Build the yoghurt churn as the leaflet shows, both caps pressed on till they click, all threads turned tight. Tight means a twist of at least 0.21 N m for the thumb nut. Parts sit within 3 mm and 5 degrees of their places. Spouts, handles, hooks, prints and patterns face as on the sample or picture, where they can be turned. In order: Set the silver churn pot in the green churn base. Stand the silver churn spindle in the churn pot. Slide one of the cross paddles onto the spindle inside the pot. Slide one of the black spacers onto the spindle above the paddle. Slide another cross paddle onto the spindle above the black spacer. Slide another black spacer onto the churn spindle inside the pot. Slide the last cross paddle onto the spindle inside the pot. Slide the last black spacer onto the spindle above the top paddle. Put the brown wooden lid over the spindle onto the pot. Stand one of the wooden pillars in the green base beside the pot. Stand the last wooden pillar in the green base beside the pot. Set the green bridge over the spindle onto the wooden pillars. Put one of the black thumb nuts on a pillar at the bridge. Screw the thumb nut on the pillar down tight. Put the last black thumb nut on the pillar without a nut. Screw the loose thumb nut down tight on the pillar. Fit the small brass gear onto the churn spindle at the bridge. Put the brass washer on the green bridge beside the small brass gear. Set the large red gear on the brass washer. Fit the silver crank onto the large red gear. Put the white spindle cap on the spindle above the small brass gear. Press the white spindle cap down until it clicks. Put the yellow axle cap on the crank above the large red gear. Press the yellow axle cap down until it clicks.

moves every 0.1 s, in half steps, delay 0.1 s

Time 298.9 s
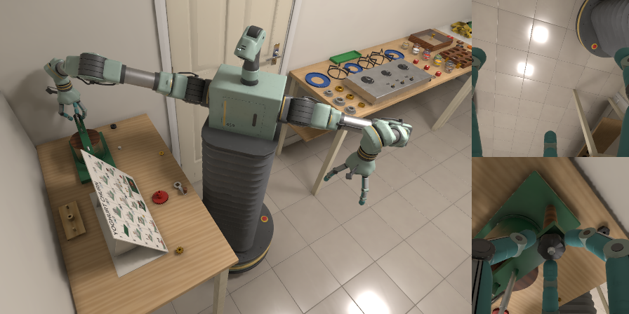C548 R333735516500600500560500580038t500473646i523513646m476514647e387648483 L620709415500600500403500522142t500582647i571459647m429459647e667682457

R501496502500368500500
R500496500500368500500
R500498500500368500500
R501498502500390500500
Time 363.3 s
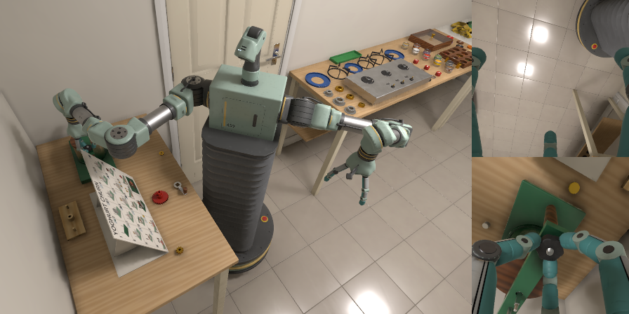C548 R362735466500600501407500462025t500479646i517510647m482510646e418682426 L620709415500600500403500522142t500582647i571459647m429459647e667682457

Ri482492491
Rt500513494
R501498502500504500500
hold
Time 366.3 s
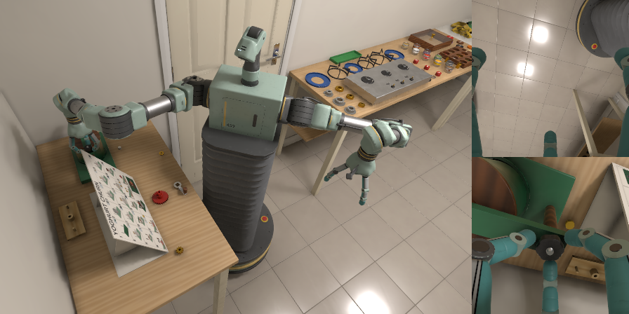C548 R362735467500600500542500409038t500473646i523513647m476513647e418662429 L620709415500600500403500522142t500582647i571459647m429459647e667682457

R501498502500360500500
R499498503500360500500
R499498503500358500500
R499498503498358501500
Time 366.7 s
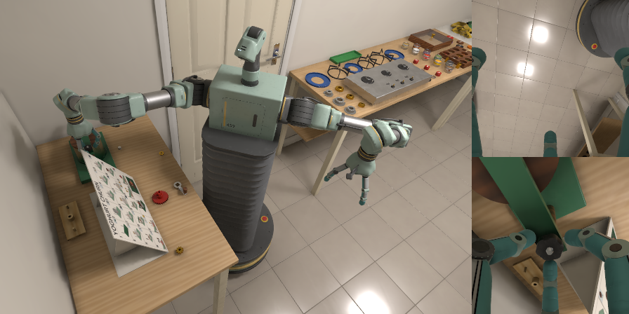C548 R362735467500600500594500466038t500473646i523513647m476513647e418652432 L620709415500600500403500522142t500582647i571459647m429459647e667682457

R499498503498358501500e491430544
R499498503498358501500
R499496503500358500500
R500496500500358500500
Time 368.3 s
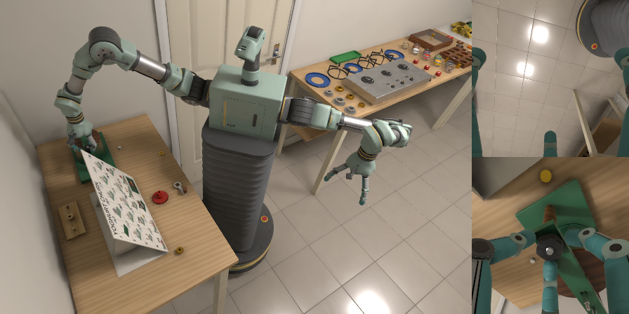C548 R362735467500600500411500546038t500473646i523513647m476513647e406622472 L620709415500600500403500522142t500582647i571459647m429459647e667682457

hold
hold
Rt500504500i495497499m504498499
Rm505497499
Rt500504500i495497500m505497500
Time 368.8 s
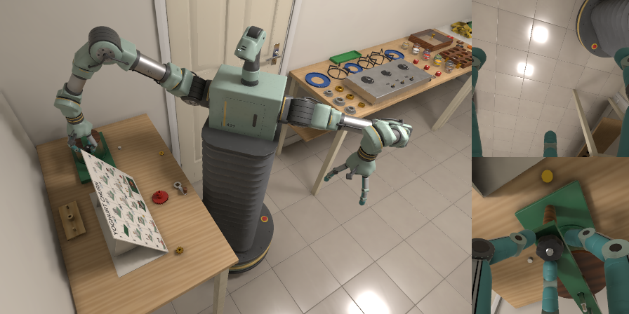C548 R362735466500600500410500544037t500473646i523513647m477513647e406622472 L620709415500600500403500522142t500582647i571459647m429459647e667682457

Rt500504500i496498500m504498500
Rt500504500i496498500m501500500
Rt500501500i499499499m501499499
Rt500505497i492496496m508495496
Rt500510495i486492492m515491492
R501498502500504500500t500511495i484491492m516491492
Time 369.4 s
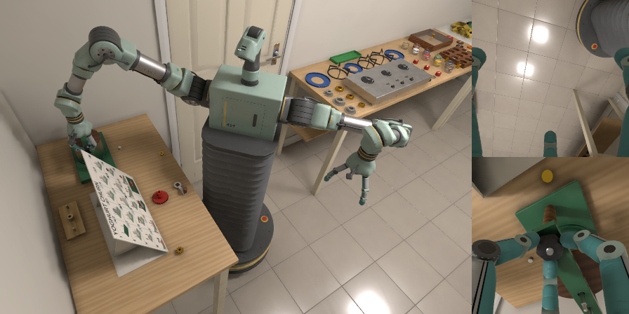C548 R362735466500600500410500544028t500478647i518510647m481511646e406622472 L620709415500600500403500522142t500582647i571459647m429459647e667682457

R501496502500520500500
R501496502500544500500t500511495
R501496502500580500500m516491492
R501496502500610500500t500512495i484492492
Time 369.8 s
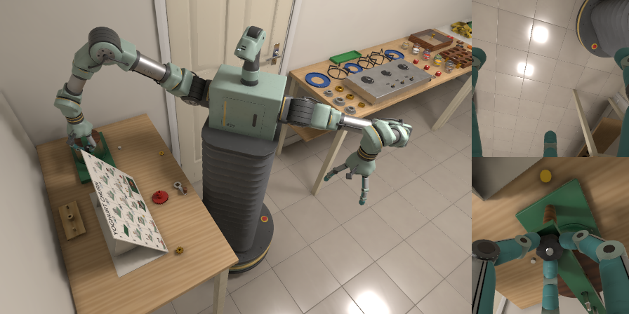C548 R362735467500600500415500552025t500479646i517509646m482510646e407622471 L620709415500600500403500522142t500582647i571459647m429459647e667682457

R501496502500630500500i483491491
R501496502500638500500m516490492
R501496502500640500500i482491491
R501496502500640500500t500512495
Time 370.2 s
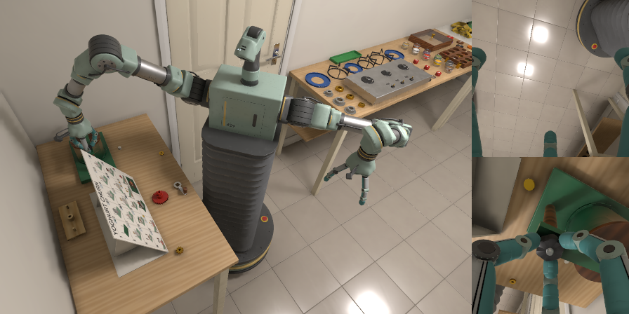C548 R362735467500600500465500594025t500479646i518509646m482511646e409625462 L620709415500600500403500522142t500582647i571459647m429459647e667682457

R501496502501642502500
R501496502501642502500
R500496500501642502500
R500496500498640501500
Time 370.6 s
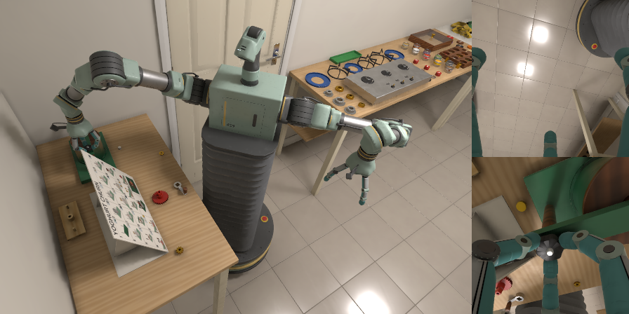C548 R362735467500600500542500591025t500479646i517510646m482511646e413631450 L620709415500600500403500522142t500582647i571459647m429459647e667682457

R500496500498640501500
R501496502498640501500
R501498502500642500500
R500498500500642500500
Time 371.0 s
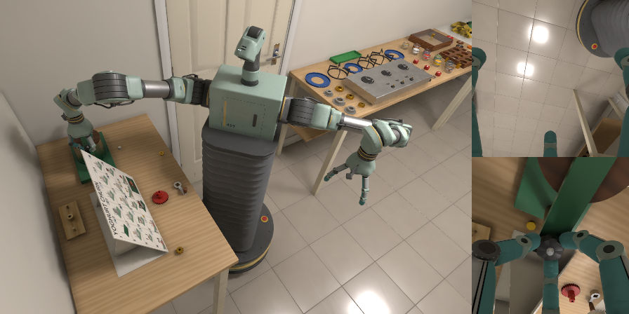C548 R362735467500600500594500533025t500479646i518510646m482511646e416640440 L620709415500600500403500522142t500582647i571459647m429459647e667682457

R500496500500642500500
R501496502500642500500
R499496503500642500500
R499498503500642500500i481492490m515489491e507566473
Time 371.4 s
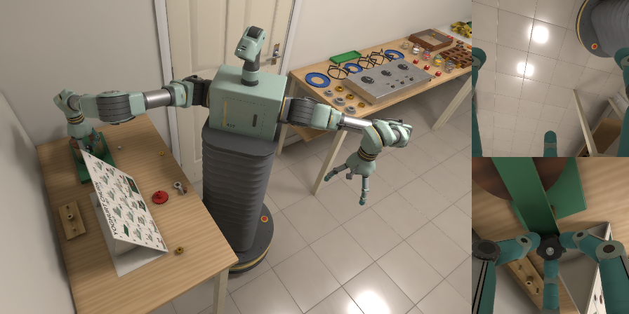C548 R362735467500600500590500456025t500479646i518509646m483511646e418652432 L620709415500600500403500522142t500582647i571459647m429459647e667682457

R499498503500640500500
R499498503500640500500
R499498503500642500500
R499496503500642500500
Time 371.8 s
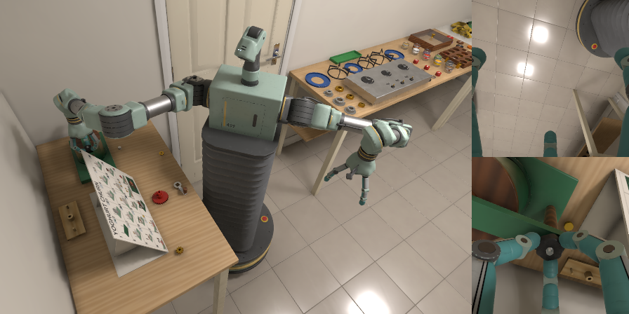C548 R362735466500600500531500405025t500479646i518510646m482510646e419663428 L620709415500600500403500522142t500582647i571459647m429459647e667682457

R499496503500642500500
R499496503500642500500e498558497
R502496503500642500500
R502498503500642500500
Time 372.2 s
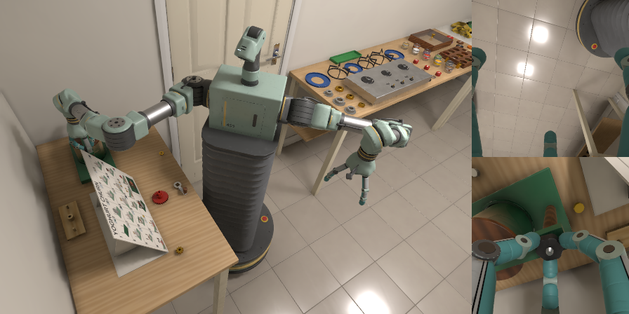C548 R362735466500600501454501411025t500479646i517510646m482510646e419674426 L620709415500600500403500522142t500582647i571459647m429459647e667682457

R502496503498642501500
R500496504500634500500
R502496503500598500500
R502496503500554500500
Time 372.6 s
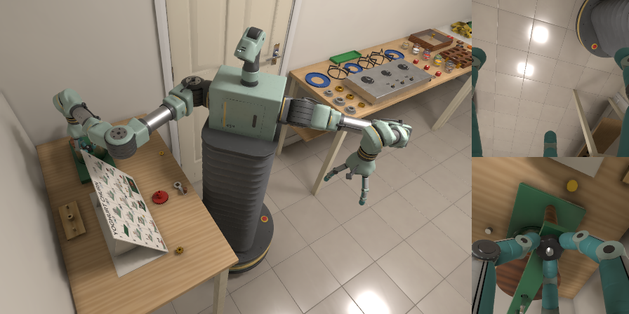C548 R362735466500600500404500470025t500479646i517510646m482510646e418684427 L620709415500600500403500522142t500582647i571459647m429459647e667683457

hold
hold
hold
Rt500509496i486494493m512492494
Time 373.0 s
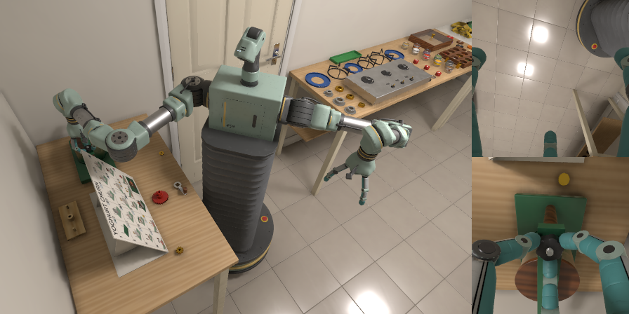C548 R362735466500600500400500494026t500479646i517510646m482510646e418687427 L620709415500600500403500522142t500582647i571459647m429459647e667683457

Rt500503499i495498498m504497498
Rt500499500i501500500m499500500
Rt500498500i502501500m498501500
Rt500496500i502501500m497501500
Ri502501500m497501500
Rt500498500m498501500
hold
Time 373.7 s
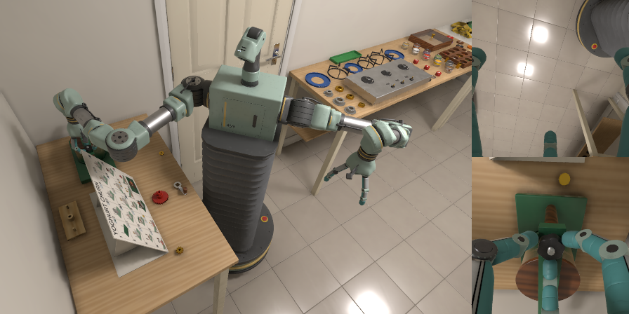C548 R362735467500600500400500494032t500475646i520512647m479512646e418687427 L620709415500600500403500522142t500582647i571459647m429459647e667683457

R498498501500498500500i502501500
R498498501500480500500t500499500m499501500
R498498501500456500500i502501500
R501498502500420500500
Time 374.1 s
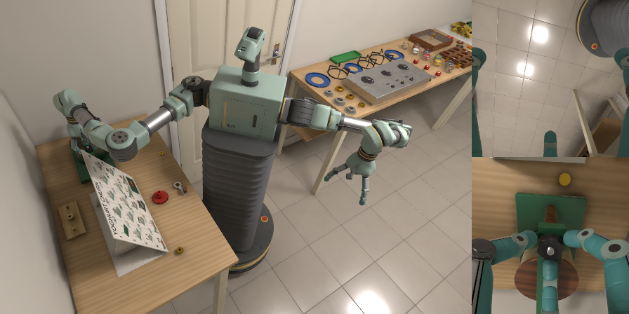C548 R362735467500600500401500489036t500474646i522513647m478513646e418687427 L620709415500600500403500522142t500582647i571459647m429459647e667683457

R501500502500390500500t500499500
R501498502500370500500e506440494
R499498503500362500500
R499496503500360500500
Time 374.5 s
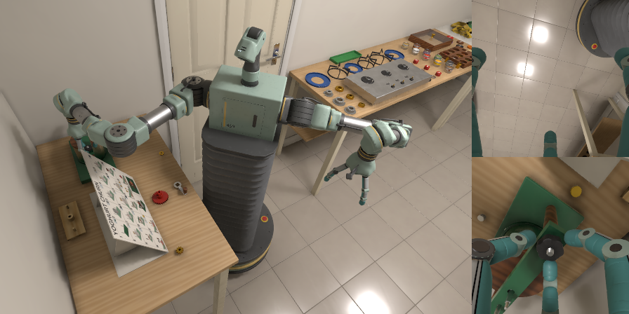C548 R362735467500600500424500435037t500473646i523513647m477513646e419680426 L620709415500600500403500522142t500582647i571459647m429459647e667683457

R499498503500358500500
R499500503500358500500e503436505
R501498502500358500500
R501498502500358500500
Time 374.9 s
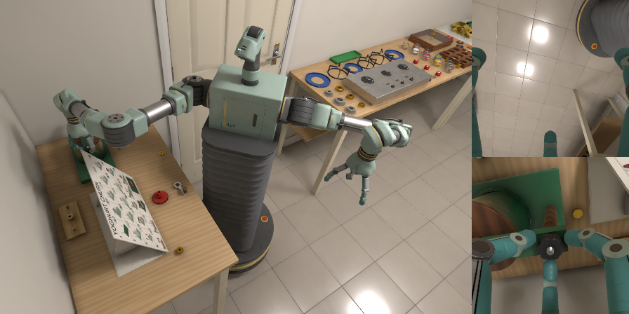C548 R362735467500600500493500400037t500473646i523513647m477513646e419670427 L620709415500600500403500522142t500582647i571459647m429459647e667682457

R501498502500358500500
R499498503500358500500e498434520
R499498503500360500500
R499496503500360500500
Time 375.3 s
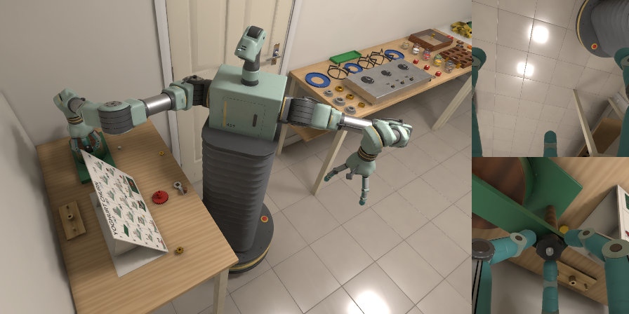C548 R362735467500600500567500426037t500473646i523513647m477513646e418659429 L620709415500600500403500522142t500582647i571459647m429459647e667682457

R499498503500358500500
R501498502500358500500e491434537
R500498500500358500500
R501496502500358500500
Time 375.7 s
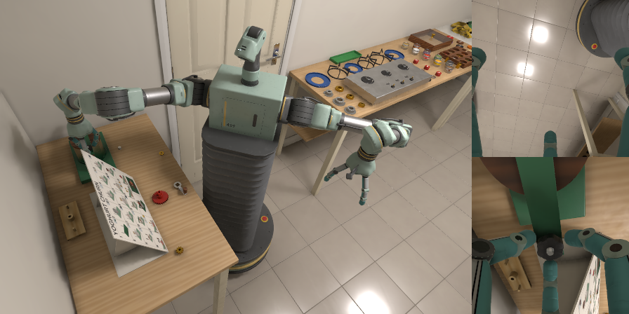C548 R362735467500600500600500496037t500473646i523513647m477513646e417648435 L620709415500600500403500522142t500582647i571459647m429459647e667682457

R499498503500358500500
R499498503500358500500
R499498503500360500500
R499498503500360500500
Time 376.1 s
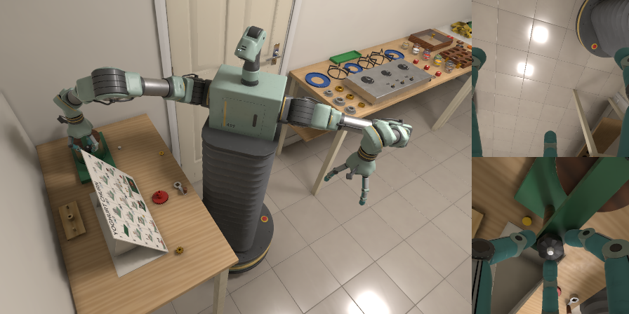C548 R362735467500600500573500569037t500473646i523513647m477513646e415637443 L620709415500600500403500522142t500582647i571459647m429459647e667682457

R501496502498360501500
R501498502498358501500
R501498502500358500500
R499498503500358500500
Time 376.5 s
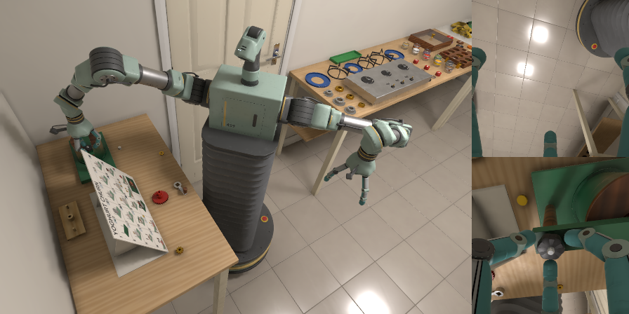C548 R362735467500600500502500600037t500473646i523513647m477513646e412628454 L620709415500600500403500522142t500582647i571459647m429459647e667682457

R498498501500360500500
R498498501500360500500
R500498500500366500500
R499498503500404500500
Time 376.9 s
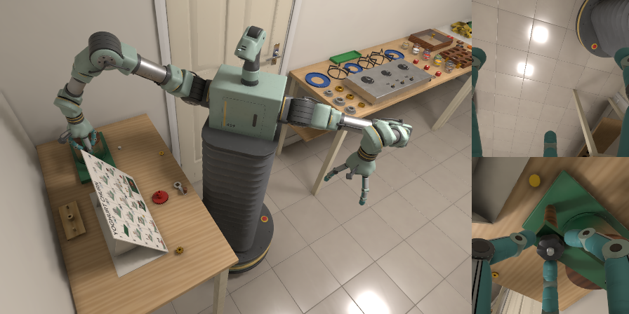C548 R362735467500600500430500571037t500473646i523513647m477513646e408623466 L620709415500600500403500522142t500582647i571459647m429459647e667682457

R501496502500446500500
hold
R501498502
hold
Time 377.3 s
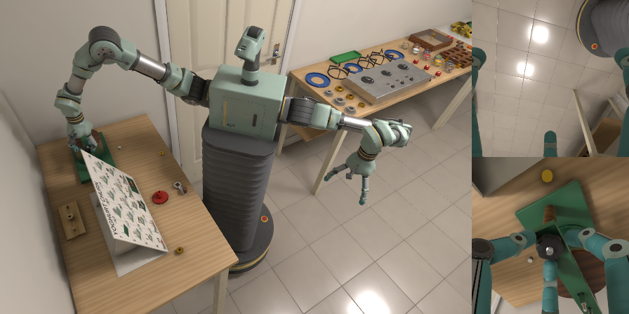C548 R362735466500600500410500544037t500473646i523513647m477513646e406622472 L620709415500600500403500522142t500582647i571459647m429459647e667682457

hold
Rt500504500i495497500m504498500
hold
Rm504498500
Rt500504500i495497499m504498500
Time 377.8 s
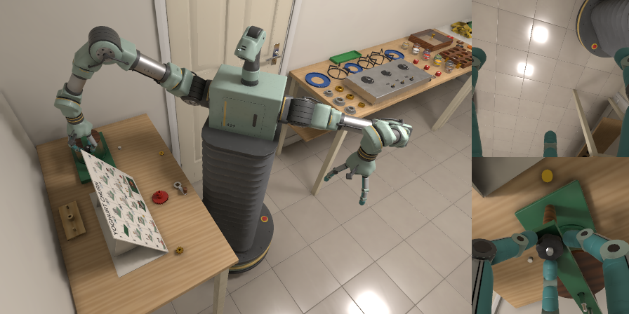C548 R362735467500600500410500544032t500476646i520512647m479512647e406622472 L620709415500600500403500522142t500582647i571459647m429459647e667682457

Rt500504500i495497499m504498500
Rt500499500i498499499m501499499
Rt500504498i492495496m507496496
Rt500510495i486492492m514492492
Rt500514494i482489490m518490491
hold
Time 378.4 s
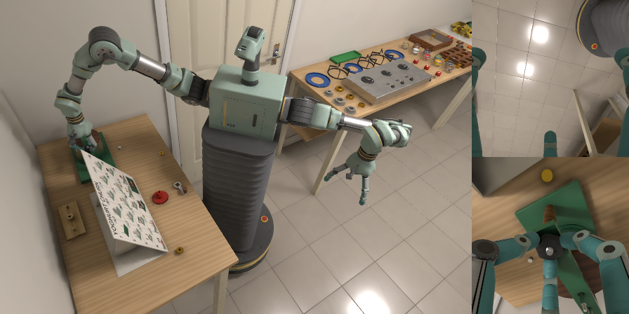C548 R362735467500600500410500544026t500478646i517510646m482511646e406622472 L620709415500600500403500522142t500582647i571459647m429459647e667682457

R501496502500508500500i483490491
R501496502500522500500
R501496502500546500500
R501496502500572500500
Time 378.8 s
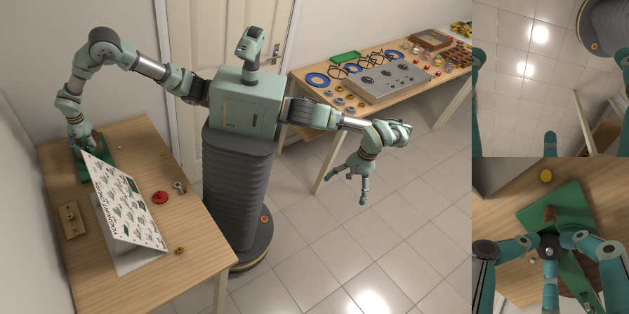C548 R362735467500600500413500550025t500479646i517509646m482511646e406622472 L620709415500600500403500522142t500582647i571459647m429459647e667682457

R501496502500590500500
R501496502498600501500
R501496502498604501500
R501496502500606500500e518522439
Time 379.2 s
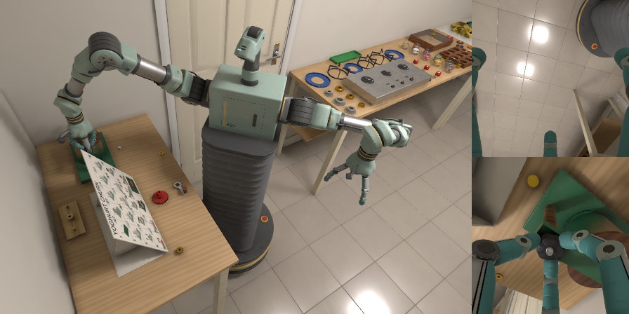C548 R362735467500600500447500585025t500479646i518509646m483511646e408623466 L620709415500600500403500522142t500582647i571459647m429459647e667682457

R501496502500606500500i482492491m515489492
R500496500500604500500
R500496500500604500500
R501496502500604500500
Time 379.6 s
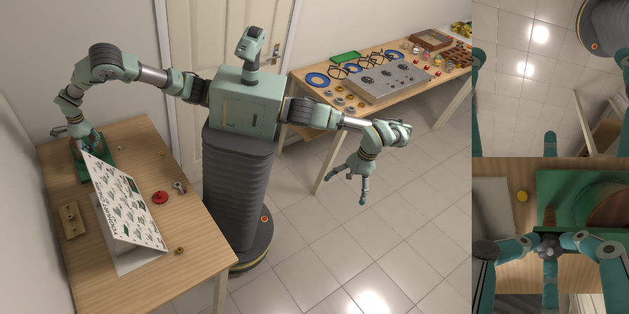C548 R362735467500600500504500600025t500479646i517510646m482511646e411627457 L620709415500600500403500522142t500582647i571459647m429459647e667682457

R501496502500604500500
R501496502501604502500
R501496502500604500500i483490491m516489491
R500496500500604500500
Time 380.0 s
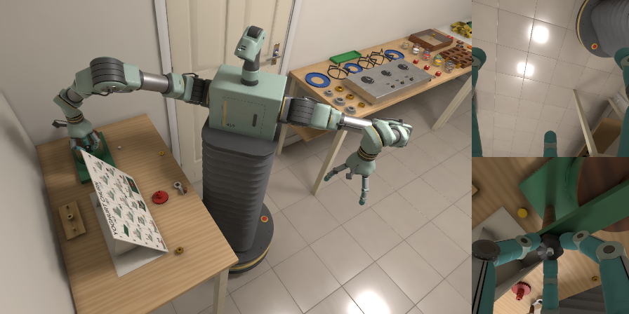C548 R362735467500600500559500581025t500479646i517510646m482511646e413632448 L620709415500600500403500522142t500582647i571459647m429459647e667682457

R500496500500604500500
R500496500500604500500
R500496500501604502500
R500496500501606502500
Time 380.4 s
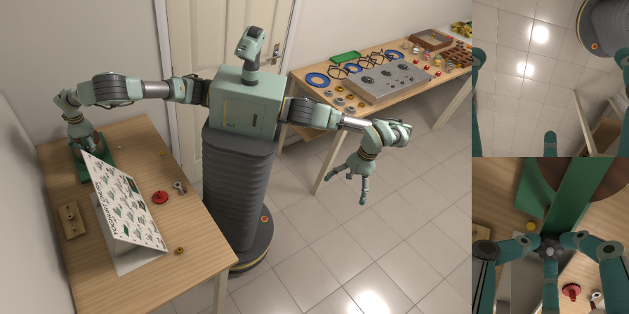C548 R362735467500600500594500534025t500479646i518510646m482511646e415640440 L620709415500600500403500522142t500582647i571459647m429459647e667682457

R500496500500606500500
R501496502500606500500
R499496503498604501500
R499496503500604500500i481492490
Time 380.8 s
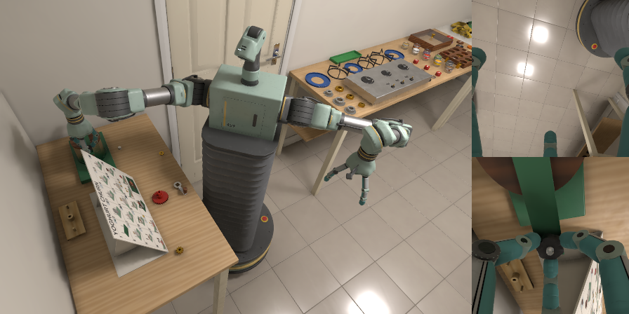C548 R362735467500600500597500476025t500479646i518510646m483511646e417648434 L620709415500600500403500522142t500582647i571459647m429459647e667682457

R499496503500604500500
R499496503500606500500
R499496503500606500500e507550480
R501496502500606500500
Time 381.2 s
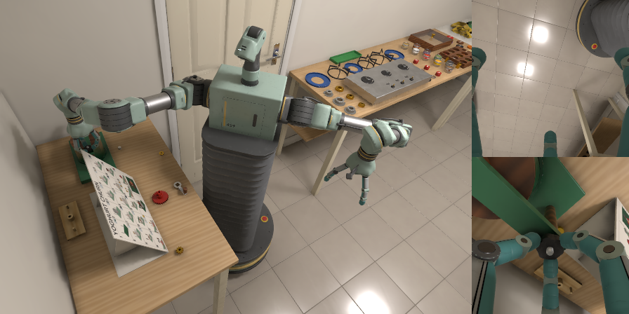C548 R362735467500600500567500426025t500479646i518510646m483510646e418657430 L620709415500600500403500522142t500582647i571459647m429459647e667682457

R499496503500604500500
R499496503500604500500
R499496503500604500500e505548488
R499496503500606500500
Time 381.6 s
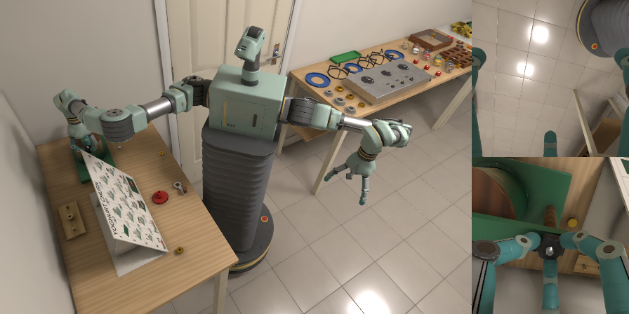C548 R362735466500600500514500401025t500479646i517510646m482510646e419665428 L620709415500600500403500522142t500582647i571459647m429459647e667682457

R499496503500606500500
R499496503500606500500
R499496503500604500500
R501496502500604500500e501542497
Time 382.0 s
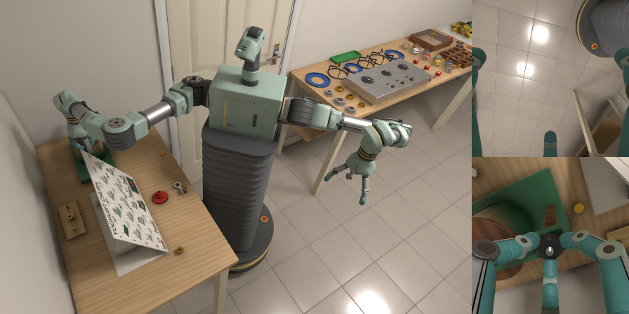C548 R362735466500600500456500410025t500479646i517510646m482510646e419673426 L620709415500600500403500522142t500582647i571459647m429459647e667682457

R502496503500604500500
R502496503500606500500
R500496504500606500500t500510496i485493493m514491493
R502496503500606500500t500508496i488494494m511493494
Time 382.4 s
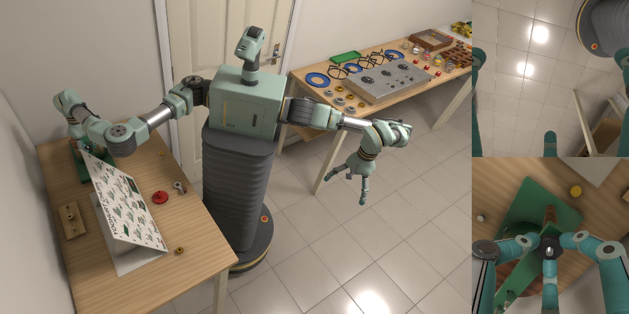C548 R362735466500600500414500449025t500479646i517510646m482510646e419680426 L620709415500600500403500522142t500582647i571459647m429459647e667682457

R502496503500588500500
R502496503500556500500
Ri486494494m511491494
R501496502t500510496i484494492m512489493
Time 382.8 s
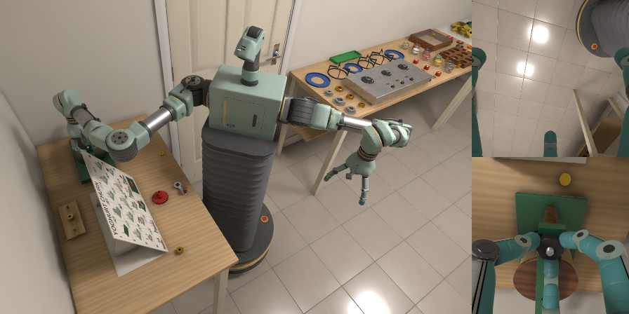C548 R362735467500600500400500492026t500479646i518509646m483511646e418687427 L620709415500600500403500522142t500582647i571459647m429459647e667682457

Rt500512495i482493491m514488492
Ri481493490m515488491
hold
Ri481493491
R501494502
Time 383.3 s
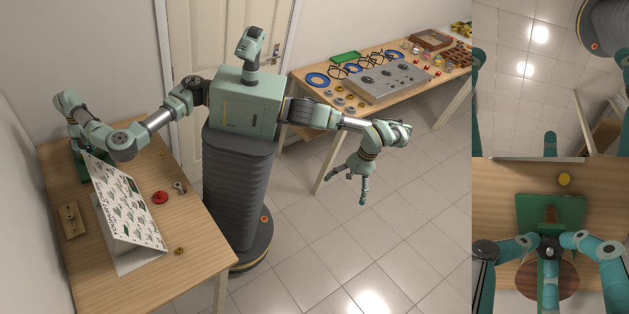C548 R362735466500600500400500493025t500479646i518510646m483511646e418688427 L620709415500600500403500522142t500582647i571459647m429459647e667682457

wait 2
Rt500506497i490496496m508494496
Rt500501500i499500500m501500500
Rt500499500i501501500m499501500
Rt500497500i502502500m498501500
Rt500497499i503502499m497501499
Rt500497500
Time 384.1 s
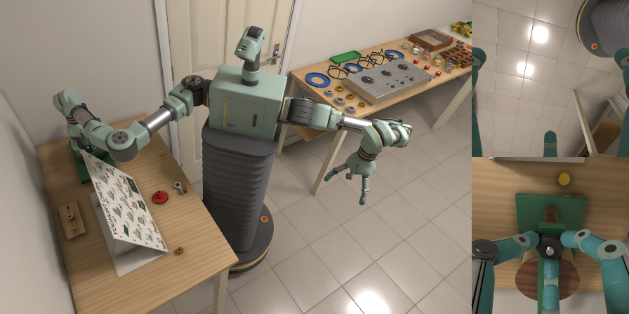C548 R362735466500600500400500494030t500476646i520511647m481513647e418687427 L620709415500600500403500522142t500582647i571459647m429459647e667682457

R501498502t500499500
Ri502501500m498501500
R501498502498490501500t500499501m498501501
R501498502498472501500i502501501
R501498502500442500500
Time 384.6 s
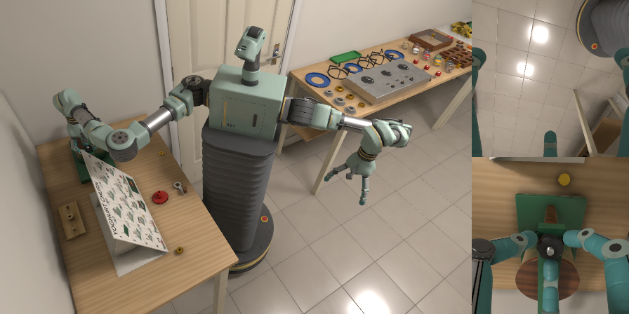C548 R362735466500600500400500493035t500474646i522512646m478513646e418687427 L620709415500600500403500522142t500582647i571459647m429459647e667682457

R499498503500408500500
R499498503500382500500e506440494
R499498503500368500500
R501498502500364500500
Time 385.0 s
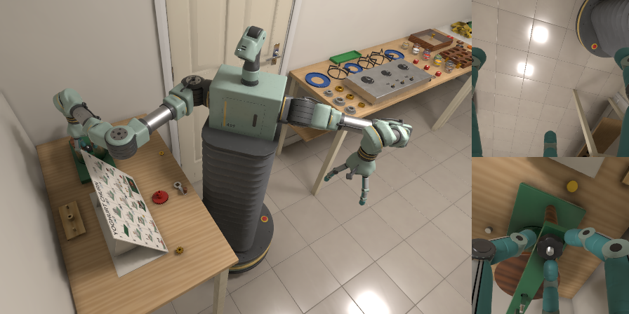C548 R362735466500600500412500452038t500473647i523513647m477514647e418682427 L620709415500600500403500522142t500582647i571459647m429459647e667682457

R501498502500364500500
R501498502500364500500
R499498503500364500500
R499498503500364500500
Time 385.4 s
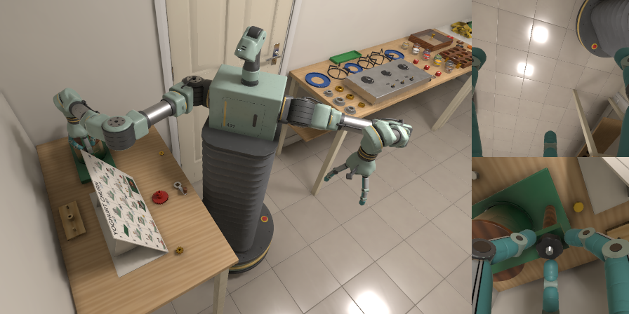C548 R362735466500600500469500405038t500473647i523513647m477514647e419671427 L620709415500600500403500522142t500582647i571459647m429459647e667682457

R499498503500364500500
R499498503500386500500e501446511
R499496503500426500500
hold
